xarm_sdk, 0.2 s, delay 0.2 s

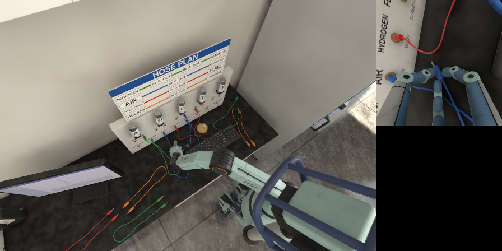R 593 277 16, 66 -31 -68, -62 29 -73, 18, tips 0 -17 146, 16 6 145, -16 6 145. Base. Camera 164 454 1216, 39 -26 -89, -53 -85 1
arm.set_servo_cartesian([592.6, 276.8, 15.7, -133.2, -0.3, -115.1])
arm.set_gripper_position(110)
arm.move_thumb(0.0, -17.5, 145.8)
arm.move_index(15.9, 6.1, 144.7)
arm.move_middle(-16.2, 5.6, 144.9)
base.move(0.0, 0.0, 0.0)

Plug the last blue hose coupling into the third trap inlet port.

arm.set_servo_cartesian([592.8, 276.2, 9.9, -133.2, -0.4, -115.0])
arm.set_gripper_position(0)
arm.move_thumb(0.0, -6.9, 141.4)
arm.move_index(3.5, 1.8, 139.3)
arm.move_middle(-2.5, 1.3, 139.5)
